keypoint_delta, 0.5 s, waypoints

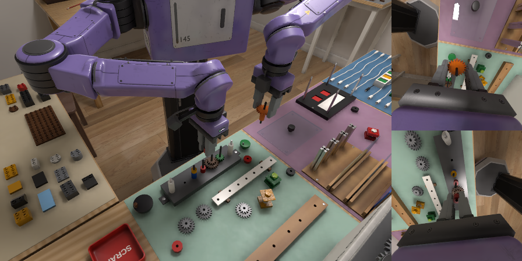R 29 488 421, 0 100 0, -61 0 79, 15. L 196 440 530, 0 100 0, 60 0 -80, 42. Base. Camera 1404, 0 71 71, 100 0 0

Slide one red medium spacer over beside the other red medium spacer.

R491502493491500511509500488 L500500500495500508506500491 B500500500
